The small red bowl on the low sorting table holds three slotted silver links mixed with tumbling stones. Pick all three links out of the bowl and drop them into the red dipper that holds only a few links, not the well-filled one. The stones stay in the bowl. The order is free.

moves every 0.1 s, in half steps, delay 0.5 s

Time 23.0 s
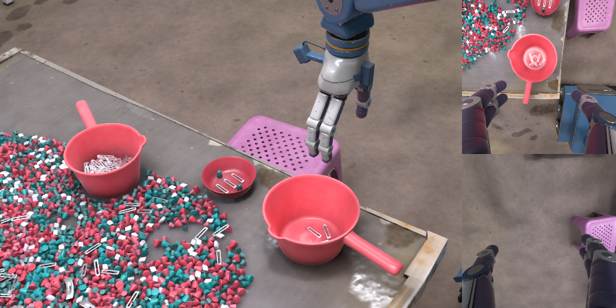C541 R602674604500600500437500422126t500425646i512574647m488574647e658571559 L532658439499600500563501577097t500559646i512445647m488445647e586564384

Lt500491500i500512500m500512500
Lt500491500i500512500m500512500
Lt500491500i500512500m500512500
Lt500489500i500512500m500512500
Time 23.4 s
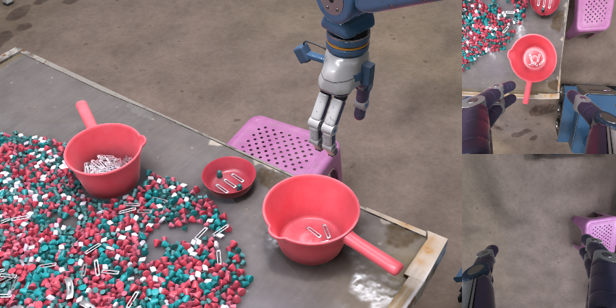C541 R602674604500600500437500422126t500425646i512574647m488574647e658571559 L533658439499600500563501577076t500551646i512459647m488459647e586564384

Lt500488500i500505500m500505500
L504496491t500488500i500505500m500505500
L495496491500498504500t500487500
L480498490498496513500t500496499i500505499m500505499
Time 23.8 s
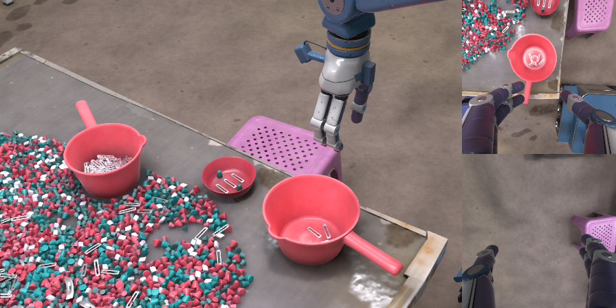C541 R602674604500600500437500422126t500425646i512574647m488574647e658571559 L533658439499600500563501577051t500541646i512473647m488473647e586564384

L460498490499496521500t500488496i500511497m500511497
L441494494499496530500t500495499i500503499m500503499
L426488497500496538500t500489497i500506498m500506498
L413480505503498544500t500502502i500494502m500494502
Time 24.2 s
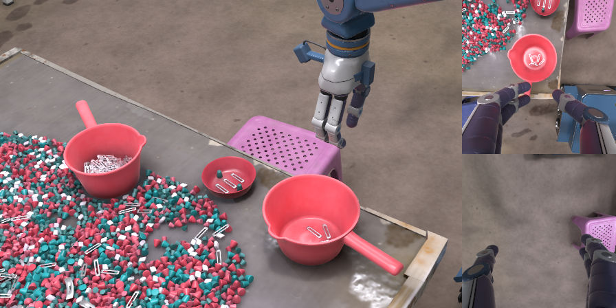C541 R602674604500600500437500422126t500425646i512574647m488574647e658571559 L532658439497600500563502578029t500526646i512480647m488480647e586564384

L404470516507502550500
L401462530512508553500
L409456547515514552500
L420450566519524549500i500499500m500499500
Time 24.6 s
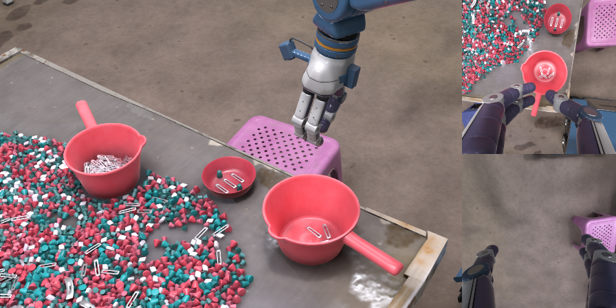C541 R602674604500600500437500422126t500425646i512574647m488574647e658571559 L518657439478597498559515579014t500517644i512487645m488487645e585562387

L436450587524534543500
L462458602524542534500
L490472608521550521500
L517488608516554508500
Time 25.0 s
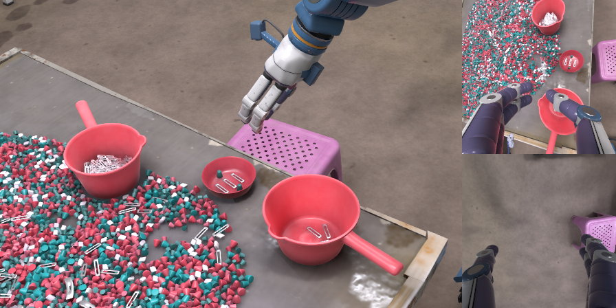C541 R602674604500600500437500422126t500425646i512574647m488574647e658571559 L496650446445583507555529578022t500520645i512481647m488481647e583559394

L537502598508554497500
L552518581497550488500
L560534560486544478500
L557542539475534474500
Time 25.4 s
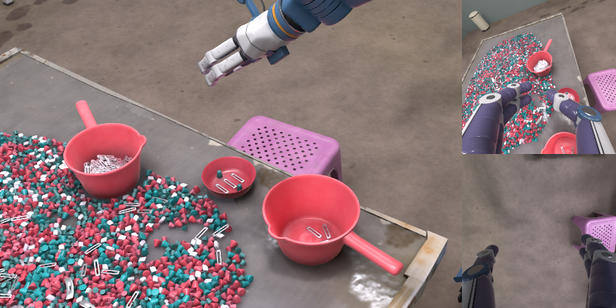C541 R602674604500600500437500422126t500425646i512574647m488574647e658571559 L486641468434566536568533566022t500520646i512481647m488481647e581557403

L548542521467524477500
L535540506460516481500
L525536494458508486500
L515530487457500493500
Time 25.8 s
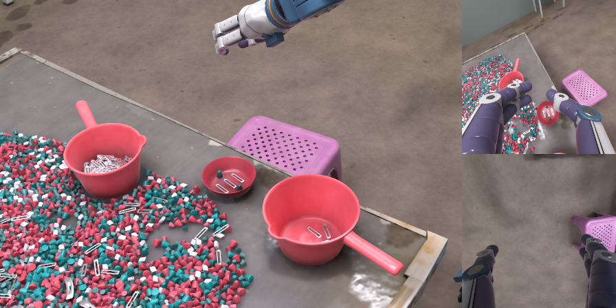C541 R602674604500600500437500422126t500425646i512574647m488574647e658571559 L496646487456571555589527537022t500520646i512481647m488481647e579556416

L508522484459496498500
L502514483462494501500
L497506483464492505500
L494500486470492508500
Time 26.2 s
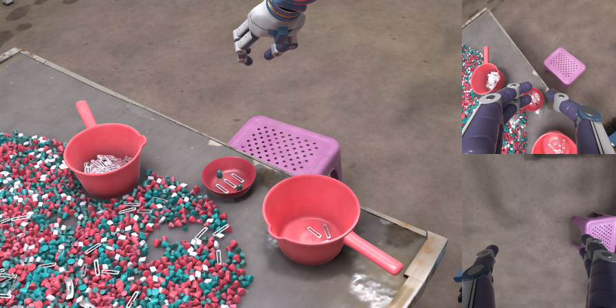C541 R602675604500600500437500422126t500425646i512574647m488574647e658571559 L504656490474589538596521518022t500520646i512481647m488481647e578556430

L493498488475494510500
L494496490482494509500
L495496491488496507500
L498496495491498505500
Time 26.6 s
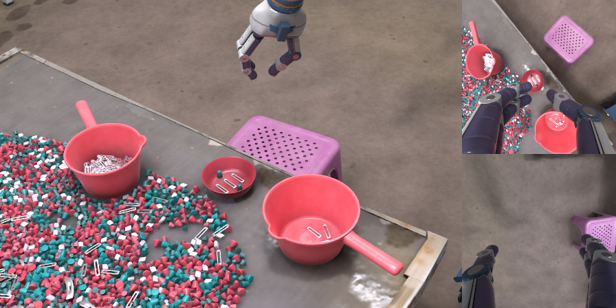C541 R602674604500600500437500422126t500425646i512574647m488574647e658571559 L503660486472596508595527515022t500520646i512481647m488481647e580557442

hold
hold
hold
hold
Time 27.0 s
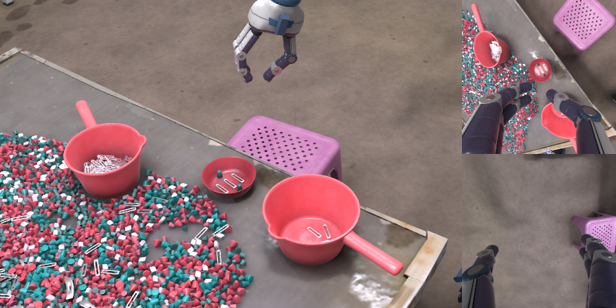C541 R602674604500600500437500422126t500425646i512574647m488574647e658571559 L501660485467594496593533515022t500520646i512481647m488481647e581559448

hold
L503498493
hold
hold
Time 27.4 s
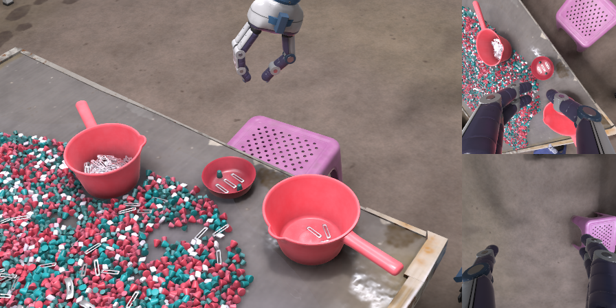C541 R602674604500600500437500422126t500425646i512574647m488574647e658571559 L501659485466594494593534514022t500520646i512481647m488481647e581559449

hold
hold
R504500497 L504500497
R504508497e489552508 L504508495e488544521
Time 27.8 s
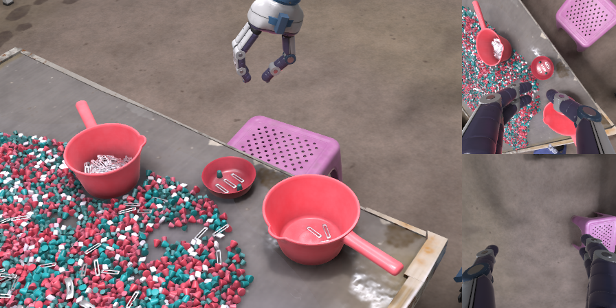C541 R602674604500600500437500422126t500425646i512574647m488574647e658571559 L501659484466594494593534514022t500520646i512481647m488481647e581559449

R504520497e489564508 L503520495e489556519
R504532497e489576508 L502532496e489568519
R504542497e489584508 L502542496e488576521
R504550497e489590510 L504550497e487580523
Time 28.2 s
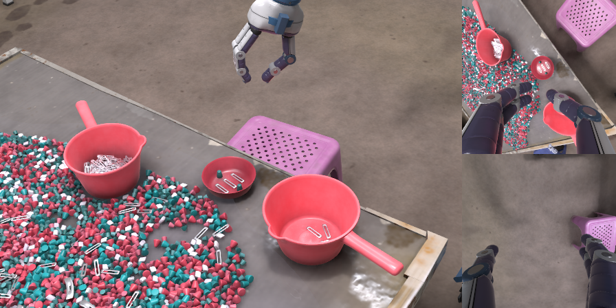C541 R602675604500600500437500422126t500425646i512574647m488574647e658571559 L501660484466594494593534514022t500520646i512481647m488481647e581559449

R504550497e489590510 L504550497e488580521
R502546496e489586508 L504546497e488578521
R504542497e489584508 L504544495e489576519
R504538497e489580508 L502538496e490572517
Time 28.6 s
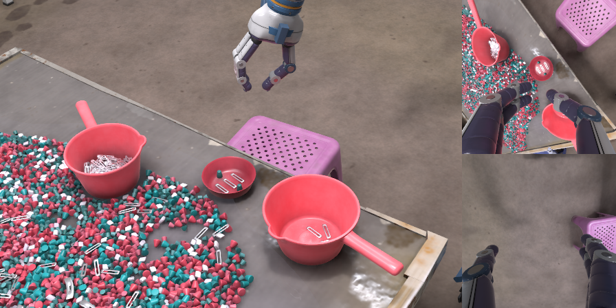C541 R602682604500600500437500422126t500425646i512574647m488574647e658578559 L501667484466594494593534514022t500520646i512481647m488481647e581566449

R504536497e489578508 L502536496e490570517
R504536497e489578508 L504536497e490570517
R504538497e489580508 L504538497e490570517
R503536499e490578506 L504536497e491570518
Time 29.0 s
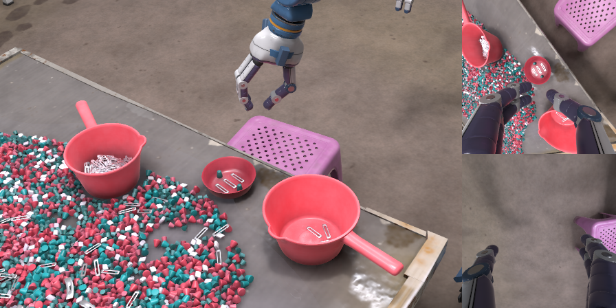C541 R602692604500600500437500422126t500425646i512574647m488574647e657589560 L501677484466594494593534514022t500520646i512481647m488481647e580576449

R504536497e490578506 L502536496e490570517
R504536497e490576506 L502536496e490570517
R502538496e490578506 L504538495e490570517
R501540498e490578506 L504538497e490570517
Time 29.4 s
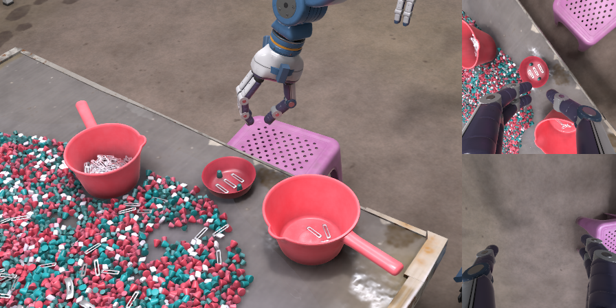C541 R602701604500600500437500422126t500425646i512574647m488574647e657597560 L501686484466594494593534514022t500520646i512481647m488481647e580585449

R504538497e492576507 L502536496e490568517
R504534497e492574507 L502536496e490568517
R504530497e492572507 L504532497e492566516
R504524497e493568505 L504526497e493562514
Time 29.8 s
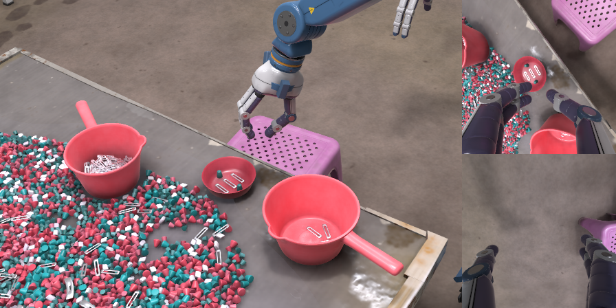C541 R602710604500600500437500422126t500425646i512574647m488574647e657606560 L501695484466594494593534514022t500520646i512481647m488481647e580593450

R504514497e493554505 L504512497e493548514
hold
hold
hold
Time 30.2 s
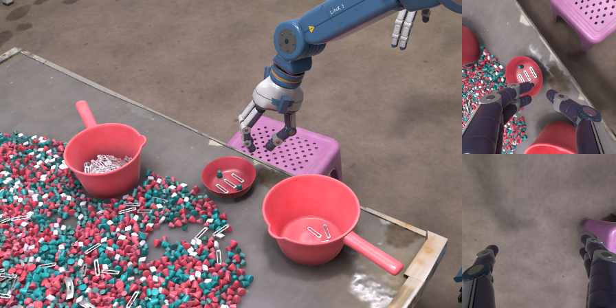C541 R602717604500600500437500422126t500425646i512574647m488574647e657614560 L501703484466594494593534514022t500520646i512481647m488481647e580602450

hold
hold
hold
hold
